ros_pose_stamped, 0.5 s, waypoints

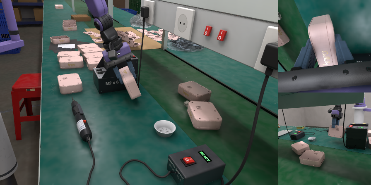R 451 289 123, 30 22 -93, -74 -56 -37, 42. Camera 755 -351 441, -32 82 -47, 92 39 4
pose: {position: {x: 0.4508, y: 0.2887, z: 0.1229}, orientation: {x: -0.878, y: 0.439, z: -0.087, w: 0.169}}
gripper: {position: 0.0417}

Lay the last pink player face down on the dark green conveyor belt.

pose: {position: {x: 0.4792, y: 0.2888, z: 0.1226}, orientation: {x: -0.883, y: 0.420, z: -0.087, w: 0.193}}
gripper: {position: 0.0377}
